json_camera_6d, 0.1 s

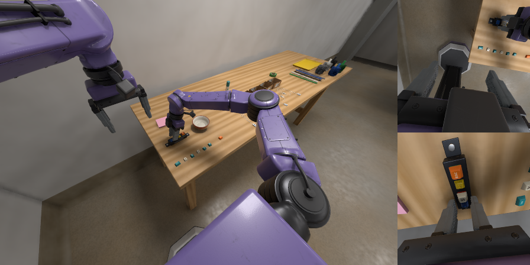R -135 19 708, -21 76 61, 58 60 -55, 28. L -198 -38 383, 0 67 74, 81 -43 39, 94. Camera 585, 0 -67 -74
{"right": {"position": [-0.135, 0.019, 0.708], "rotation": [0.784, -0.238, 0.573, 0.583, 0.602, -0.546], "gripper": 0.028}, "left": {"position": [-0.198, -0.038, 0.383], "rotation": [-0.584, -0.604, 0.542, 0.811, -0.435, 0.391], "gripper": 0.094}}

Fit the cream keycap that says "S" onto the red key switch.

{"right": {"position": [-0.134, 0.004, 0.691], "rotation": [0.784, -0.239, 0.573, 0.583, 0.603, -0.545], "gripper": 0.028}, "left": {"position": [-0.197, -0.038, 0.383], "rotation": [-0.585, -0.604, 0.542, 0.811, -0.435, 0.390], "gripper": 0.094}}
